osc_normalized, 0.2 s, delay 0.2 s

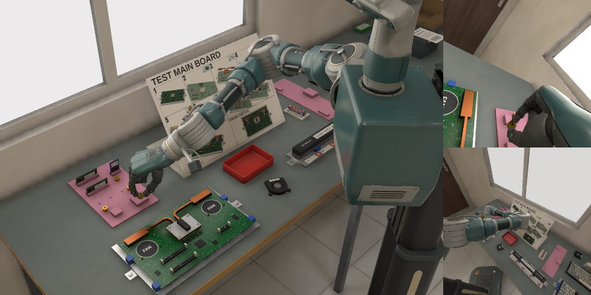R 552 -137 891, 26 3 -96, 93 28 26, 2, tips 15 34 124, 16 58 125, 7 45 64, -10 43 57, -22 42 51. Base. Camera 312 808 1802, 3 -78 -63, -100 -3 0

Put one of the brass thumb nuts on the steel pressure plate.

[-0.158, 0.128, -0.042, 0.000, 0.155, -0.015, 1.00, 0.000, 0.000, 0.000, 0.000, 0.000, 0.000, 0.000, 0.000, 0.000, 0.000, 0.000, 0.000, 0.000, 0.000, 0.000, 0.000, 0.000, 0.000]
